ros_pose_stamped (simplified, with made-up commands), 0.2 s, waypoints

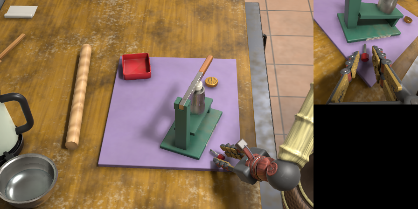R 558 504 42, 53 -64 -56, -59 -75 29, 32. Camera 576 1534 1224, 12 -72 -69, -99 -14 -3
pose: {position: {x: 0.5584, y: 0.5038, z: 0.0418}, orientation: {x: 0.853, y: -0.226, z: 0.384, w: 0.272}}
gripper: {position: 0.0317}

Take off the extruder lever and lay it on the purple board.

pose: {position: {x: 0.5584, y: 0.5033, z: 0.0697}, orientation: {x: 0.852, y: -0.222, z: 0.389, w: 0.271}}
